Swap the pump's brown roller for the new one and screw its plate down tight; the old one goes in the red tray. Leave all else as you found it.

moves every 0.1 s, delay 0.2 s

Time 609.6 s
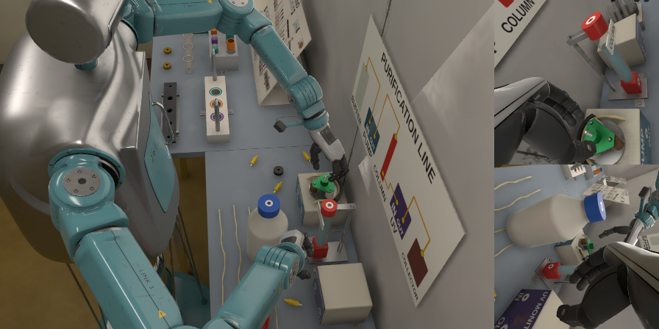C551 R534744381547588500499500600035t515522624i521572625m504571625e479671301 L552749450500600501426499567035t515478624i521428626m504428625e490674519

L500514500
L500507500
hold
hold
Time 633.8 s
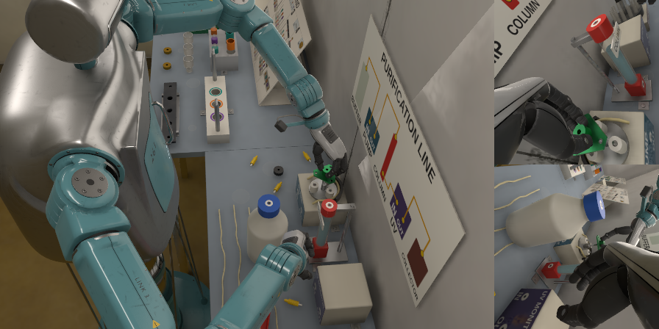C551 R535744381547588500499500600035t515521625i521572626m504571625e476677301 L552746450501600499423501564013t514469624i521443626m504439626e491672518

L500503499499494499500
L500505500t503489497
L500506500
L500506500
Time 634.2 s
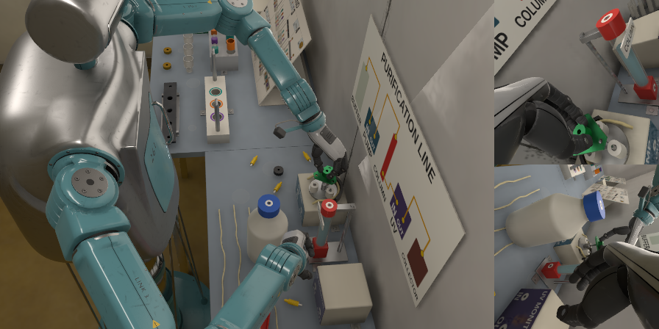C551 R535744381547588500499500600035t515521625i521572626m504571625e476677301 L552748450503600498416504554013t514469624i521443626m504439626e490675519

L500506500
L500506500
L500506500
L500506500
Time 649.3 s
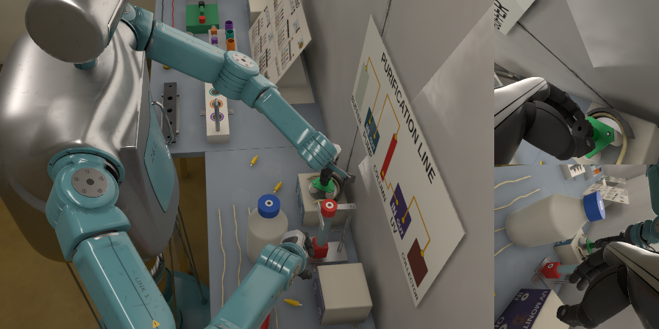C551 R534743381547588500499500600035t515521625i521572626m504571625e476677301 L553751450499600500462500407026t516474625i521432625m504434625e493693479

L500500499500539500500t501485496i500506498m500503498
L500501500499553500500i500508498e496498557
L500500501499557500500t501488497m501505498
L500500501500557500500t501487496i499508498e492488554
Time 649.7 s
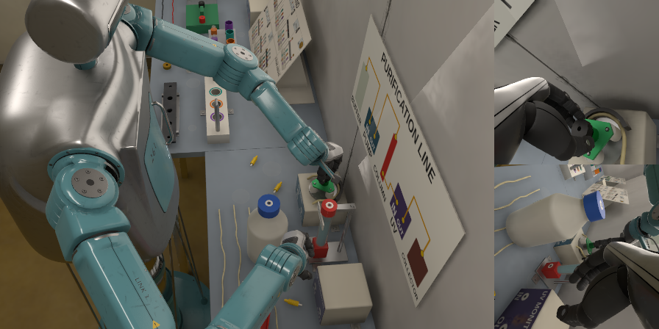C551 R534744381547588500499500600035t515521625i521572626m504571625e476677301 L553752450500600501432500427023t516472624i521433625m504434625e493694487

L500500500500557500500t500485496m501505498
L499500500499557500500i499508498
L499500500499556501500e494480530
L499500500499550500500i500509498m500506498e501474518
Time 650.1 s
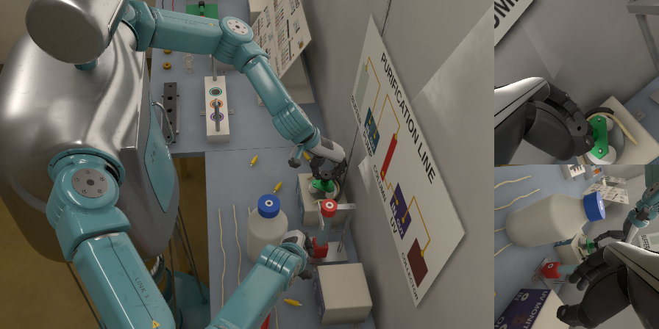C551 R534743381547588500499500600035t515521625i521572626m504571625e476677301 L552752450500600501400500500022t516471624i521434625m504434625e490690509

L500500500499540500500
L500500501499534500500
L501500501500533500500
L501500500500533500500
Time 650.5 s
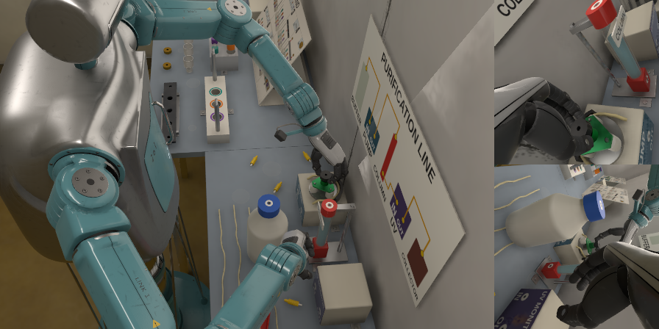C551 R534744381547588500499500600035t515521625i521572626m504571625e476677301 L552752451500600500421500562022t515471624i521433625m504434625e489681518

L501500500500533500500
L501500500500533500500
L500500500500525500500e502515484
L500500499500512500500
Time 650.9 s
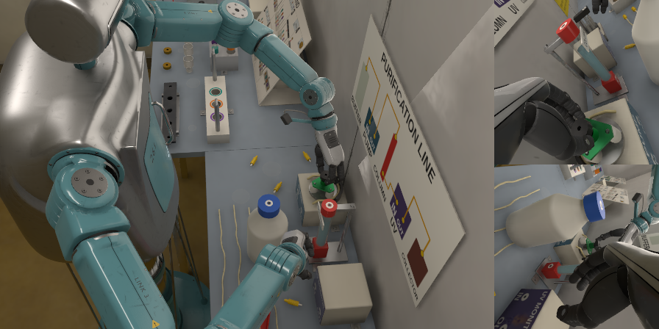C551 R534743381547588500499500600035t515521625i521572626m504571625e476677301 L552752451500600500458500591022t516471624i522434625m504435625e490681515

hold
L499500500500501500500
hold
hold
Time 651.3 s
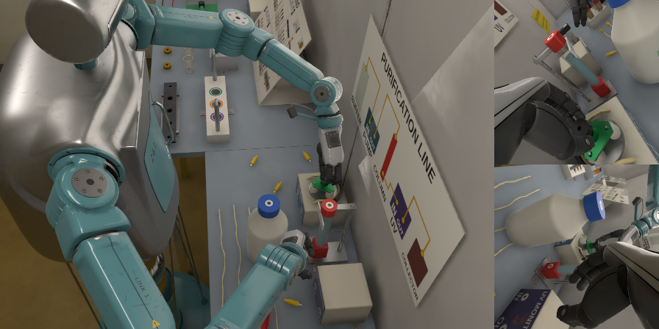C551 R534743381547588500499500600035t515521625i521572626m504571625e476677301 L552752451500600500473500596022t516471624i521434625m504435625e491685511

Lt500490497i499506498m501504498
L500500499500497500500t500497500i500502500m500501500
L500500500501485500500t500501500i500499500m500499500
L500500500501473500500t500501500i500498500
L500500500500467500500t501501500i500498500m500498500
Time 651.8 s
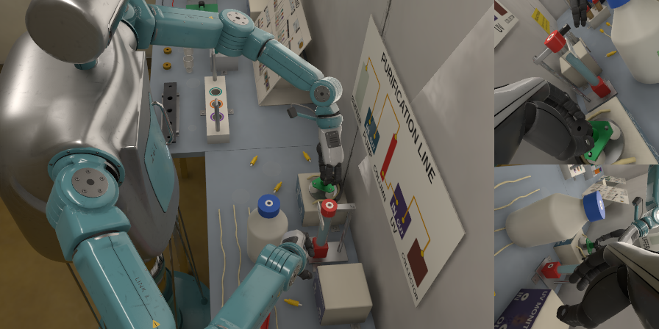C551 R534744381547588500499500600035t515521625i521572626m504571625e476677301 L552752451500600500472500596023t515472624i521434625m504435625e490685511

L500500500499466500500t501502500i500497500m500498500
L500500499499465500500t500505500i500495500m500495500
L499500499499465500500
L500500499500463500500i500499500
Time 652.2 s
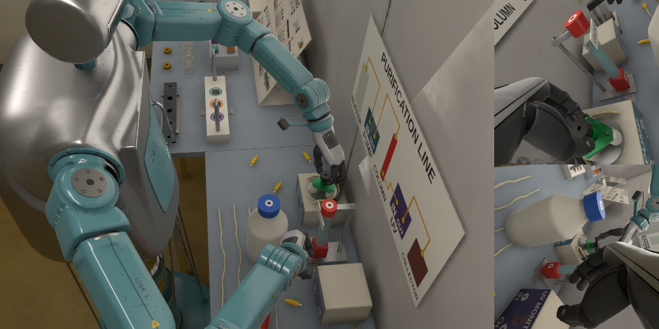C551 R534744381547588500499500600035t515521625i521572626m504571625e476677301 L552752451500600501435499576027t516474625i522431625m504432625e489681517

L501500500500455500500
L502500499500447500500
L502499499500443499500
L502499500500442499500
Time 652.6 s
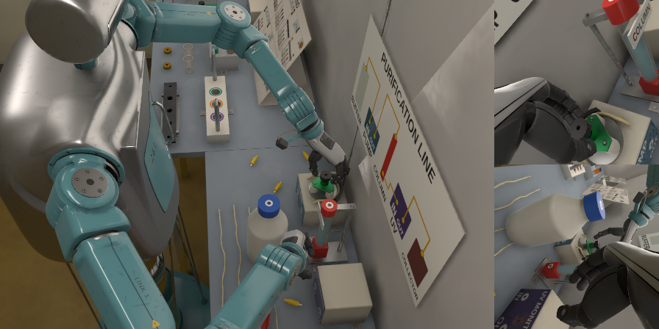C551 R534743381547588500499500600035t515521625i521572626m504571625e476677301 L552752450499600500405499531035t515478624i522428625m504428625e488685516

L501500500501442500500e510512450
L500501500501442501500
L500500500501442500500
L499501500501449500500e505496444
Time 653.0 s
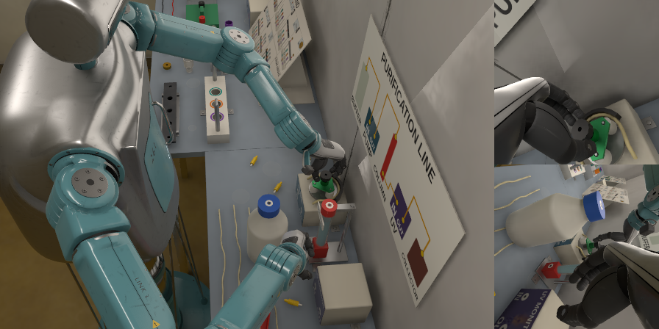C551 R534744381547588500499500600035t515521625i521572626m504571625e476677301 L553752450500600499413500451035t515478624i522428625m504428625e491693500

L499501500501469501500
hold
hold
L499500500
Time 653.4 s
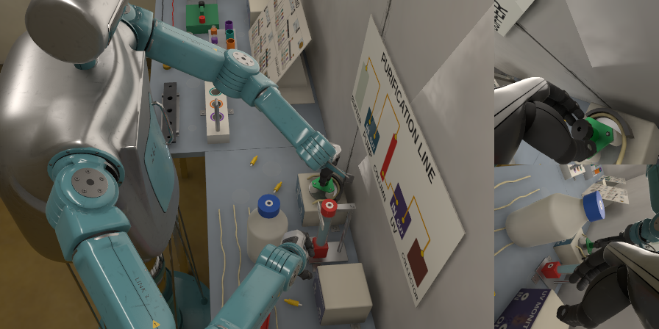C551 R535743381547588500499500600035t515521625i521572626m504571625e476677301 L553752450500600500462500407035t515478624i522428625m504428625e494692479

hold
Lt500498500i500501500m500501500
Lt500494500i500505500m500505500
L500500500500501500500
